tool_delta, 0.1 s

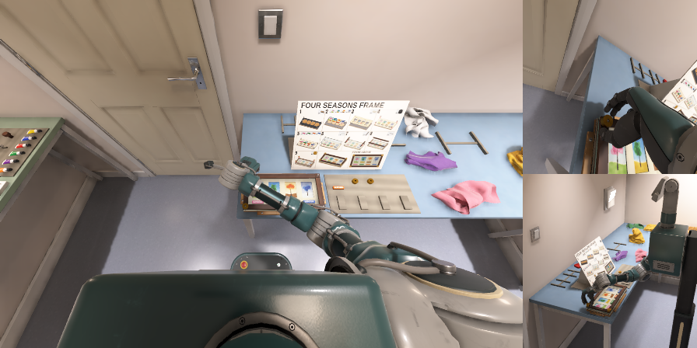R -66 663 350, 0 100 1, 33 -1 94, 31, tips 15 24 124, 24 70 125, 6 70 125, -10 40 66, -21 39 60. Base. Head 0 62. Camera 1495, 0 88 47, 100 0 0

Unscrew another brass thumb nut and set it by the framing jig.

R500500500500500500495t500504500i500495500m500496500r500500499l500500500
